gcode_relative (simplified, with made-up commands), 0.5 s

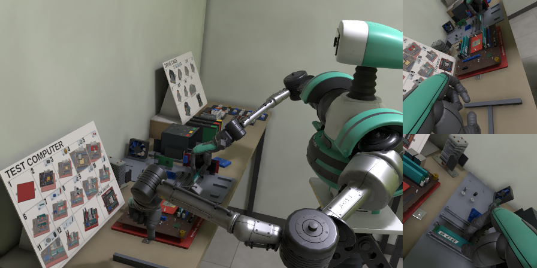R 418 -344 886, 6 -1 -100, 95 -30 6, 0, tips 15 39 124, 24 54 125, 6 55 125, -10 42 57, -21 39 53. L 526 194 967, 0 0 -100, -18 98 0, 8, tips 18 -30 107, 18 -64 108, 7 -44 74, -10 -41 66, -22 -39 60. Base. Camera 434 1057 1565, -1 -94 -35, -99 -3 10

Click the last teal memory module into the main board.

T1 G91 G1 X-8.1 Y19.2 Z19.2 A0.3 B0.4 C0.0 S0.0
T1 M100 (little) 1.4 -0.6 0.3
T2 G91 G1 X0.0 Y0.0 Z0.0 A0.0 B0.0 C0.0 S7.8
